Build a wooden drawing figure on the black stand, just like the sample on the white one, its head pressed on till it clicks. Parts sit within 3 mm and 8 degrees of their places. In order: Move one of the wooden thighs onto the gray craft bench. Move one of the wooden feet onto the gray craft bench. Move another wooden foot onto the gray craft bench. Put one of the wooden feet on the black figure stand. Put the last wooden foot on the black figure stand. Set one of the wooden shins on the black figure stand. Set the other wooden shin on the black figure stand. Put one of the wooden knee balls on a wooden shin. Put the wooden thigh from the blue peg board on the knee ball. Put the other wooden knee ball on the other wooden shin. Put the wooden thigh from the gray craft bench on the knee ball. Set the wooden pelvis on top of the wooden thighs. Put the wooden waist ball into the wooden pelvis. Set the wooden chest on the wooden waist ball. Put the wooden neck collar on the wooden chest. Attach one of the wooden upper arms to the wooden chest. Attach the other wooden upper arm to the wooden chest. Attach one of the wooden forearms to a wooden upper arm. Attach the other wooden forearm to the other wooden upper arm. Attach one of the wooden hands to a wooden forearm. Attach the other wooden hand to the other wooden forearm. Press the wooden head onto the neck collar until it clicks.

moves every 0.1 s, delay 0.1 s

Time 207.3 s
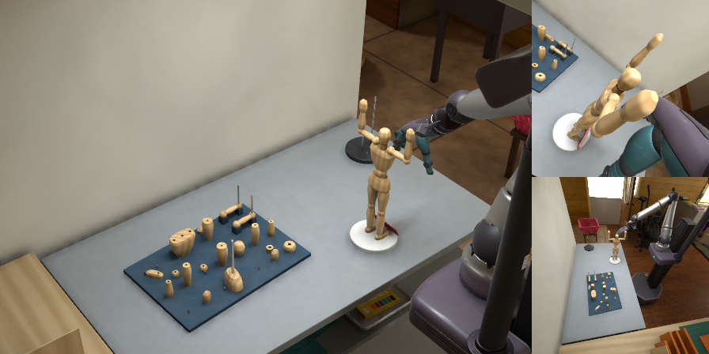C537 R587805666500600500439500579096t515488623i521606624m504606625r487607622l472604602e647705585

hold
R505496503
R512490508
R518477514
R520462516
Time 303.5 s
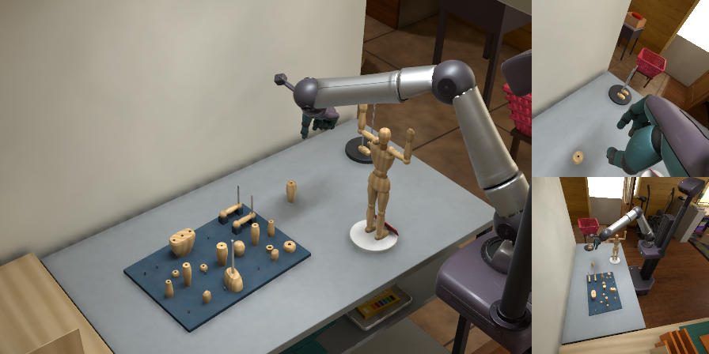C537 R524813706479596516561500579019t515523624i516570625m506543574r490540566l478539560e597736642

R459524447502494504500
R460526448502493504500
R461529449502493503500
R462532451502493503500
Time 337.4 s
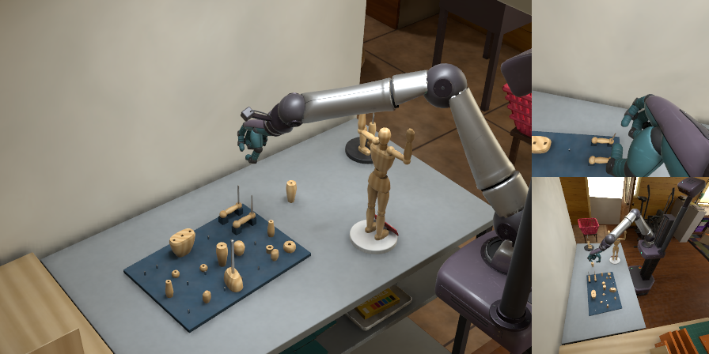C537 R480813677469594487463500593016t517525607i517569608m506543574r490540566l479539559e593740645

R455528453501498500500e456531483
R456531455e456535482
R457533455500498500500
R458536456
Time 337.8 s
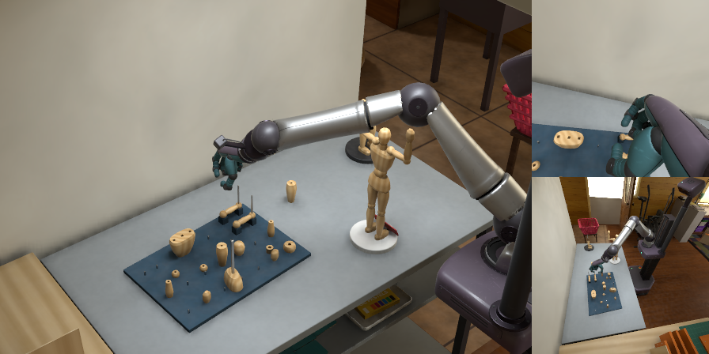C537 R464822661470594488462500592016t517525607i517569608m506543574r490540566l479539559e579750639

R460539457500499500500
R462543459500499500500
R464546462
R467551465501499500500
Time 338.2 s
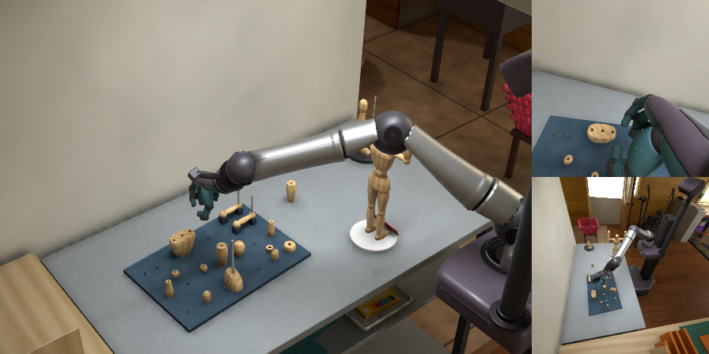C537 R450835647471595487460500592016t517525607i517569608m506543574r490540566l479539559e565764631

R471555469501499500500
R477559475
R483559481500499501500
R491552489
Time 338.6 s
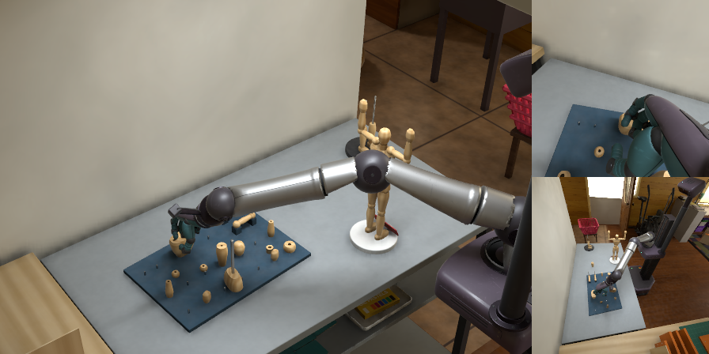C537 R439853636472595487459500591016t517525607i517569608m506543574r490540566l479539559e555784621

R496540494
R500523498
R501511499
hold
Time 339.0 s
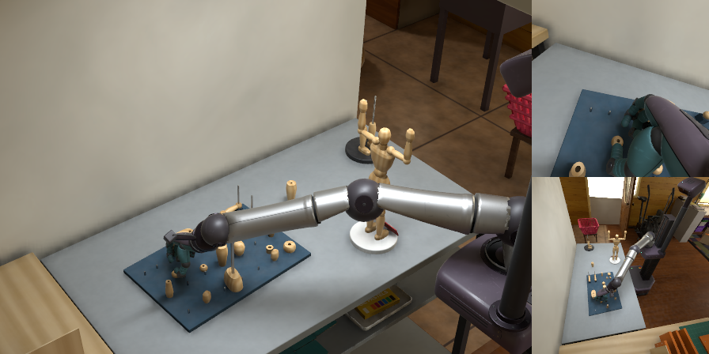C537 R436869634471595487459500591016t517525607i517569608m506543574r490540566l479539559e552798616

hold
hold
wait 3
R504498500
R504498501
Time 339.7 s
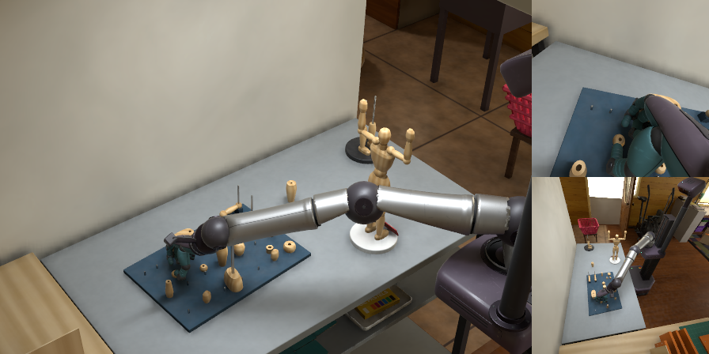C537 R436870634471595487459500591016t517525607i517569608m506543574r490540566l479539559e552799616

hold
hold
hold
R502504499
R502510499
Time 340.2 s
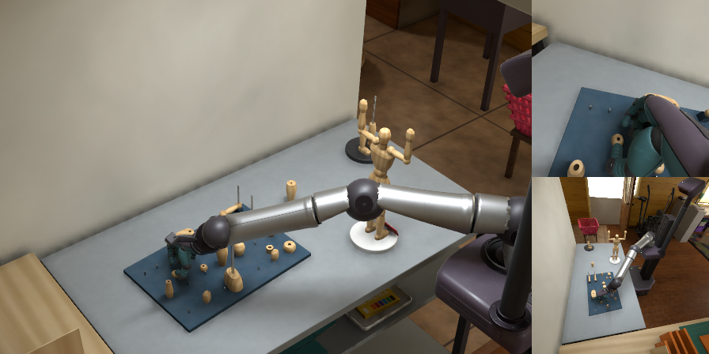C537 R437870634471595487459500591016t517525607i517569608m506543574r490540566l479539559e552797617

R502516499500500499500
R502516499
R502511499
hold
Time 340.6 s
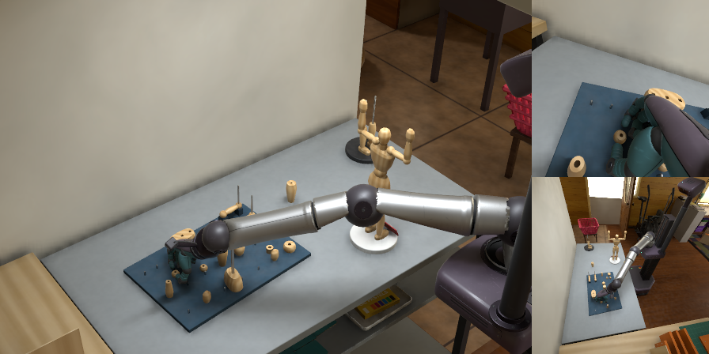C537 R437874634472595487459500591016t517525607i517569608m506543574r490540566l479539559e552802616

hold
hold
Rt500505500i500495500
hold
Ri500495500
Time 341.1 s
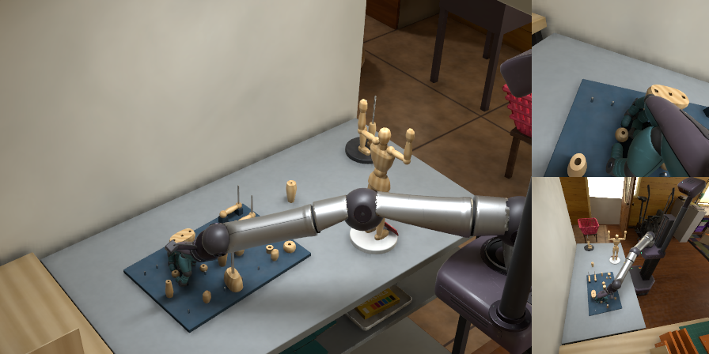C537 R437875634472595487459500591015t517526607i517568608m506543574r490540566l479539559e552803615

Rt500502500i501495500
Ri501495500
Rt500498499i500499499
Rt500500498i500498498m500500499r500500499
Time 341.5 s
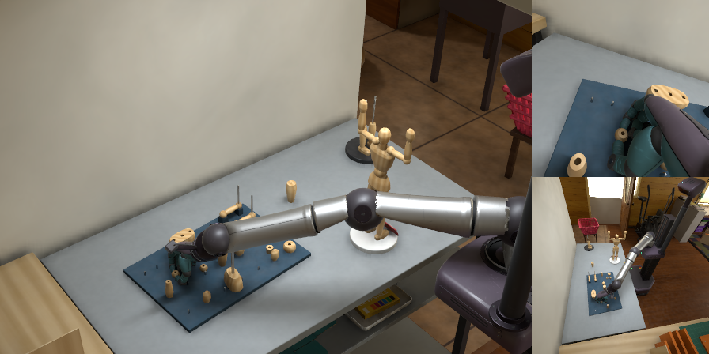C537 R437875634472595487459500591008t518530607i518562609m506543574r490540566l479539559e552803615

R502499500t500502498i500498498m500500497r500500497l500500497
Rt500504499i500497499l501500497
Rt500502500i500498500m500500497r500500497
Rt500501500m500500497r500500497l500501498
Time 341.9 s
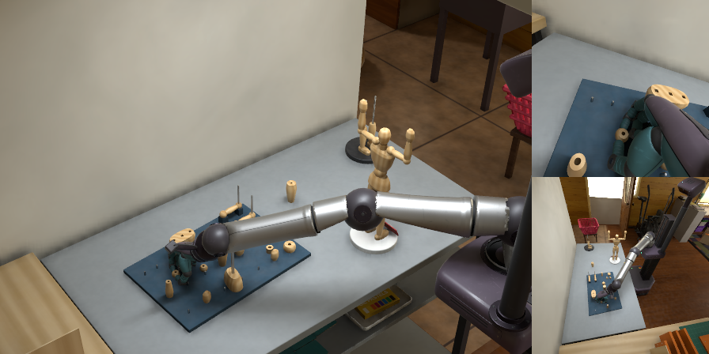C537 R437876634472595487459500591008t517530605i518562607m506543572r490540564l479539557e552803615

Rm500500497r500501498
hold
hold
R502487500
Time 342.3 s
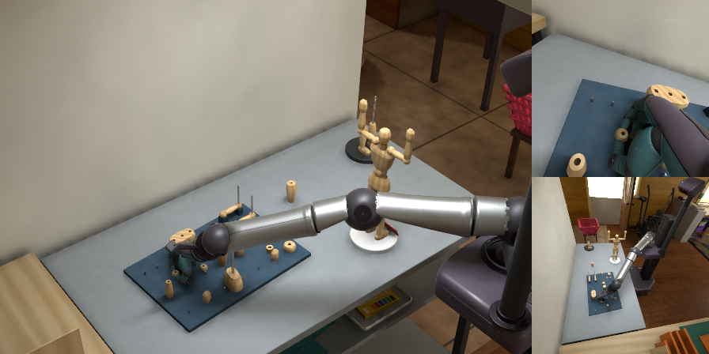C537 R437876634472595487459500591007t518530606i518562608m506543568r490541561l478540555e552803615

R502473500500501501500
R503454501500504501500e502470507
R505441503500507500500
R508432505500510500500
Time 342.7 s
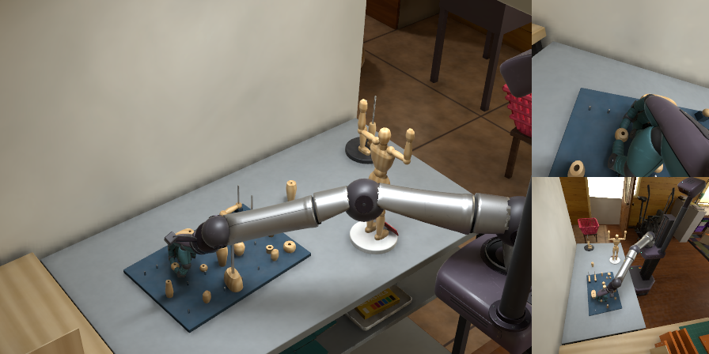C537 R437867634471595487461500592007t518530606i518562608m506543568r490541561l478540555e552797616

R512428508500513500500
R516428513500515500500
R520430517500516500500
R524433522500516500500
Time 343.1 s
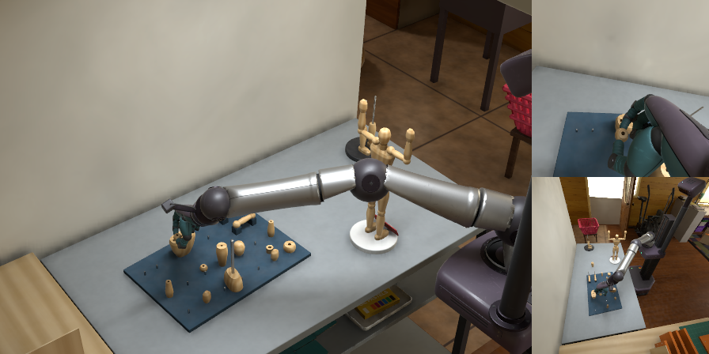C537 R440844637469595492475500597007t518530606i518562608m506543568r490541561l478540555e554784617

R528435525500516499500
R532439530500516499500i500497499r500501499
R535443533500516499500t501502499i501495498m500501499l500500499
R538447537500516500500m500501498r500501498e520466516
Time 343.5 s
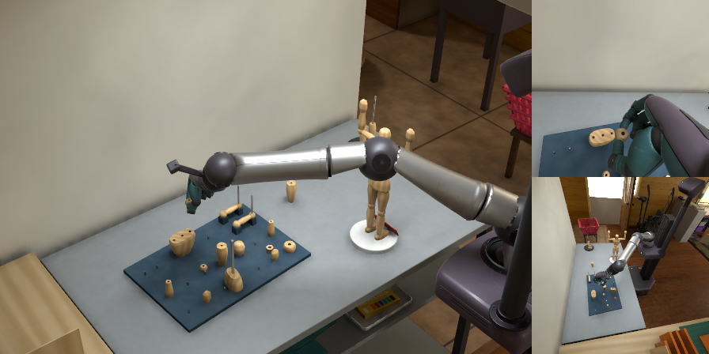C537 R449823646468595498493500600007t518530606i518562608m506543568r490541561l478540555e558770619

R541451540500516500500t500503499l500500498e522468518
R543456542500516500500e523469519
R545460543500516500500m500500499r500500499e524471517
R547465545500516499500e524473517
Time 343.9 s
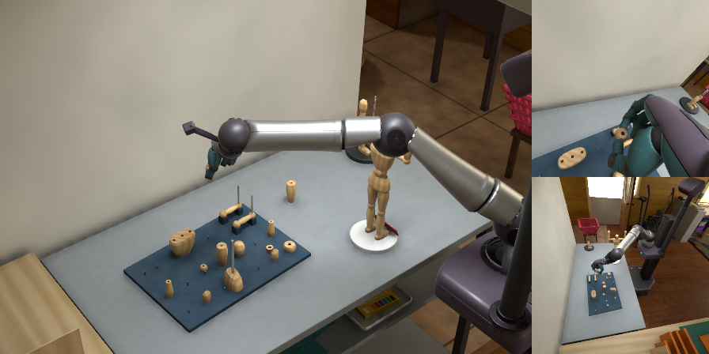C537 R462807659468595504511500599007t518531606i518561608m506544566r490542559l478540553e566758625

R548468547500516499500t500501499e525476517
R549472549500516499500
R550475549500516500500i501497499m500500501r500500501l501500501
R551479550500516500500
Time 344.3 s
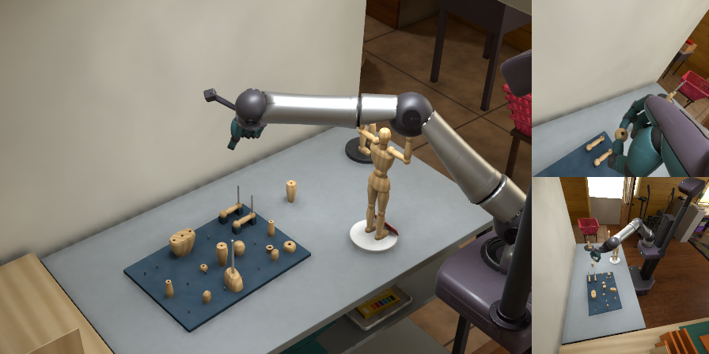C537 R478797675470595509529500596007t518531606i518561608m506544566r490542559l478540553e575749631

R551482550500516500500m500500502
R551486552500516500500r500500501l500500501
R551488552500516500500e520491517
R552491552500516500500e519493518
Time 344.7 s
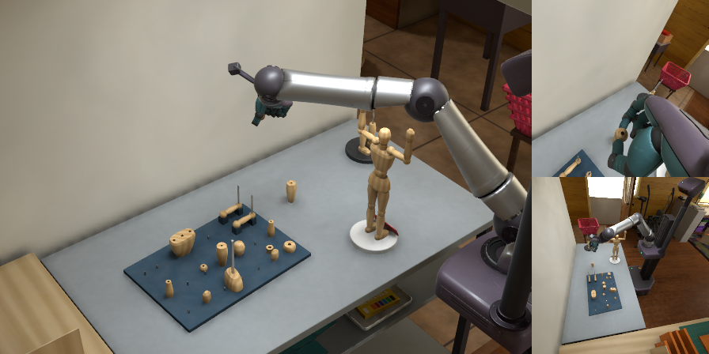C537 R494791692472595515546500589007t518531606i519562608m506544568r490542560l479540554e584742635

R552493552500516499500e518496518
R552496552500516499500e516498518
R552498552500516500500
R552501552500517500500
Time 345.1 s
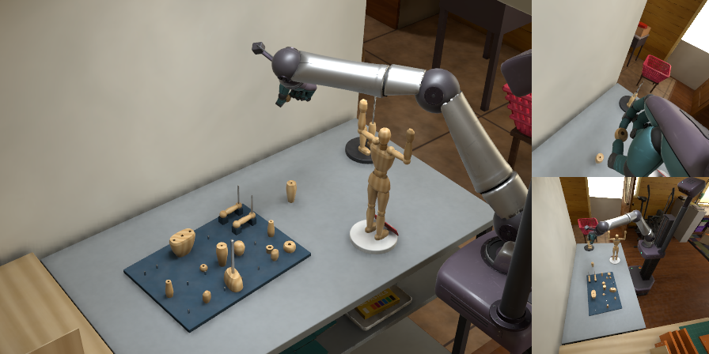C537 R511789710475595519562500579007t518531606i519562608m506544568r490542560l478540555e590740641

R552504552500517500500
R552507552500516500500
R552509552500516500500
R552511552500516500500
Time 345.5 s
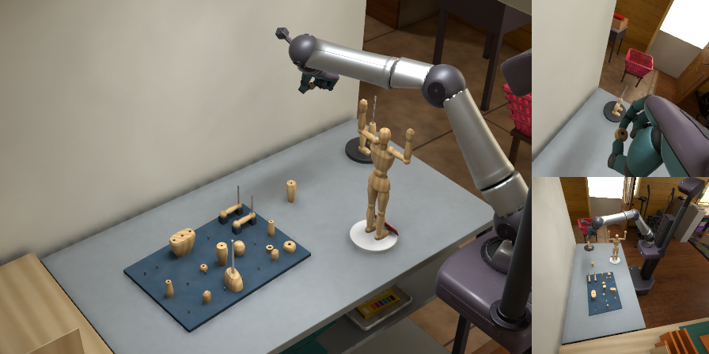C537 R528791727479595524576500565007t518531606i519562608m506544568r490542560l478540555e595741647

R551514552500516500500e507518527
R550517551500516500500
R550521550500516500500
R549524549500516500500
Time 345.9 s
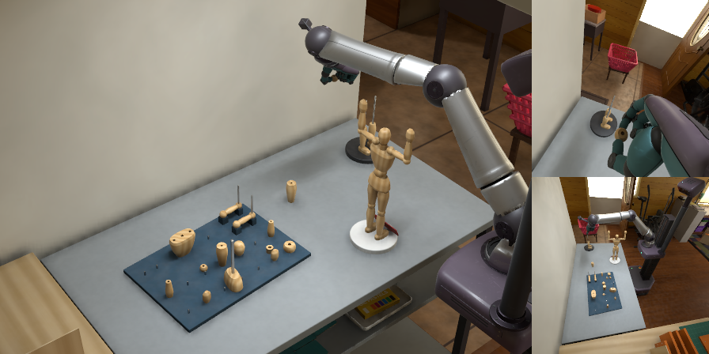C537 R545796745484595527586501550007t518531606i519562608m506544568r490542560l478540555e598745655

R547528548500516500500
R545534546501516500500
R542540543501515500500
R537547537501513500500
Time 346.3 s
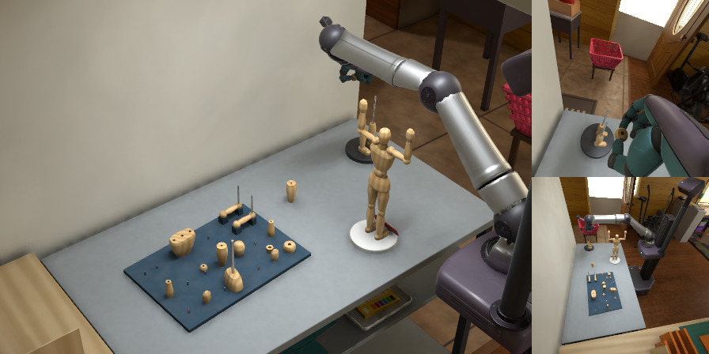C537 R561806761489595529594501534007t518531606i519562608m506544568r490542560l478540555e598755664

R530551530500511500500
R521548520
R512540510500504500500
R505524503
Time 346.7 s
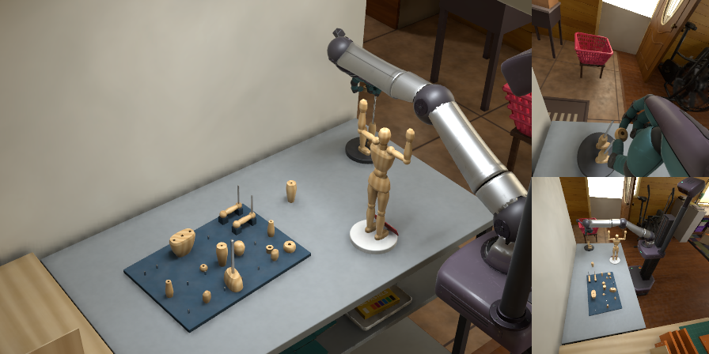C537 R570822771492595530597501522007t518531606i519562608m506544568r490542560l478540555e598769672

hold
hold
hold
R501500499
hold
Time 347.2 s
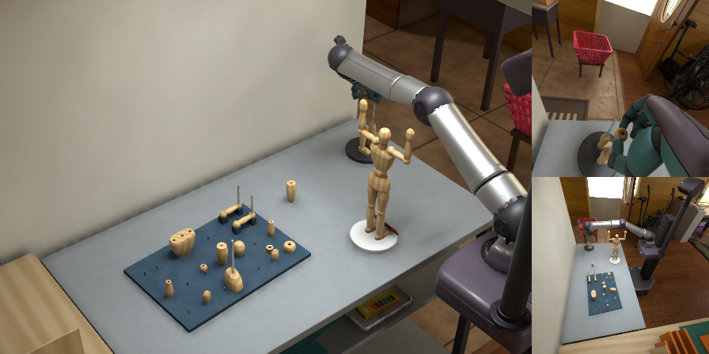C537 R571827771493595530598501522007t518531606i519562608m506544568r490542560l478540555e598771674

hold
hold
R500500499
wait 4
R502500498500500501500
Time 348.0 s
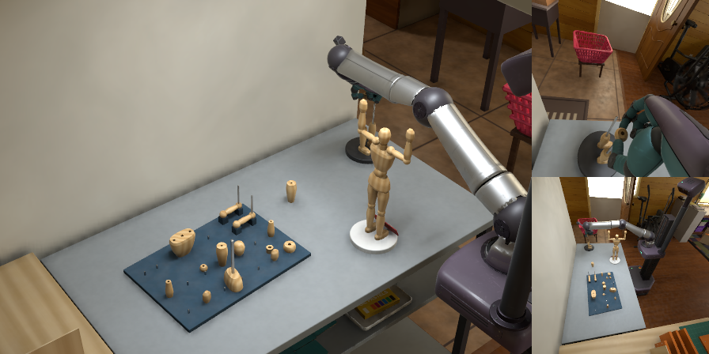C537 R571827771493595530598500522007t518531606i519562608m506544568r490542560l478540555e598772674

R503501498500500504500
R503502498e511493502
R503503498500500504500e509495504
R501505499
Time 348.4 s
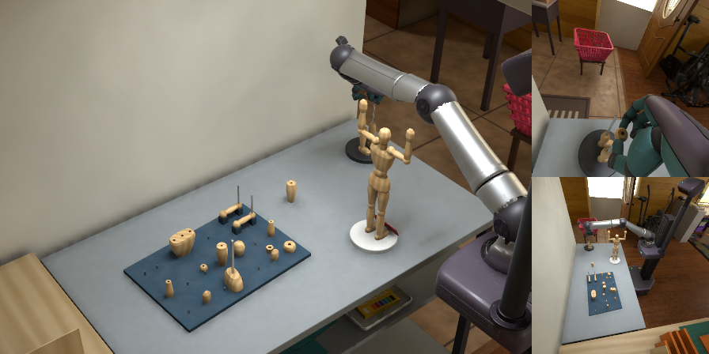C537 R571828771490595530598504522007t518531606i519562608m506544568r490542560l478540555e599770674

R501505499
R501506499
R501506499
hold
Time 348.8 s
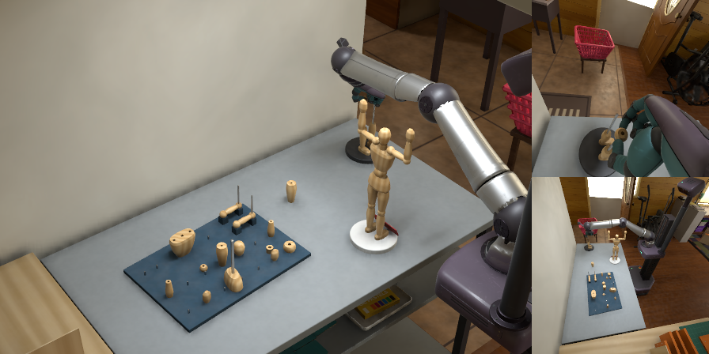C537 R571829771489595530597505522007t518531606i519562608m506544568r490542560l478540555e601769674

R501502499
hold
hold
hold
R501507499
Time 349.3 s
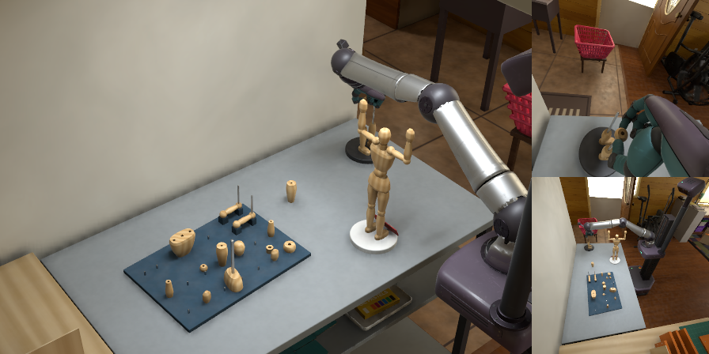C537 R571831771488595530597505522007t518531606i519562608m506544568r490542560l478540555e601769674

R501515499
R501524499
R501528499
R501530499
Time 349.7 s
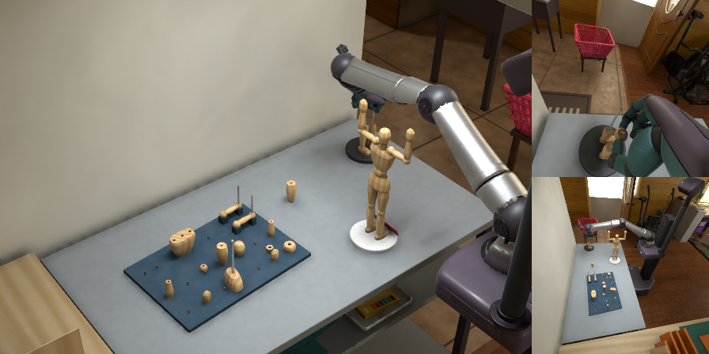C537 R571836771489595530597505522007t518531606i519562608m506544568r490542560l478540555e601771675

R501530499
R500530499
R500529499
R501527499
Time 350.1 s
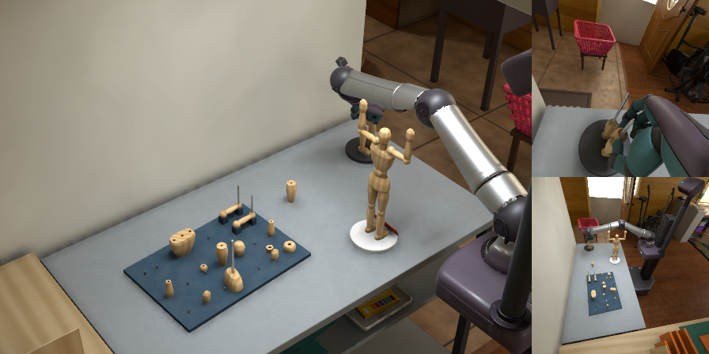C537 R571846771489595530597505522007t518531606i519562608m506544568r490542560l478540555e600774676

R501523499500500500500
R501515499
hold
hold
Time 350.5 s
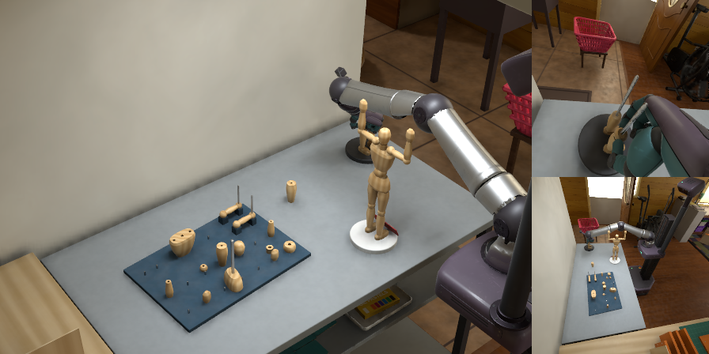C537 R571853771489595530598505522007t518531606i519562608m506544568r490542560l478540555e599778677

hold
Ri500497499
Rt500501500i500499500
Rt500499500i500501500
R501499499t500496501i500503500
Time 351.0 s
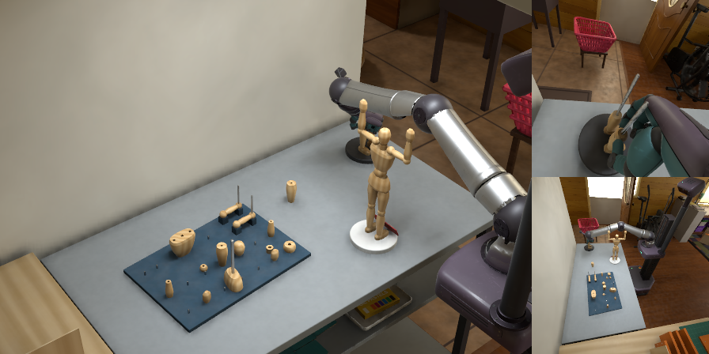C537 R571853771489595530598505522008t518531607i518562608m506544568r490542560l478540555e599779677

Rt500494501i500505500
Rt499494500i499506499m500499503r500500502l500500502
Rt499498499i499504499m500499505l500498503
Rt499501499m500500505l500499504
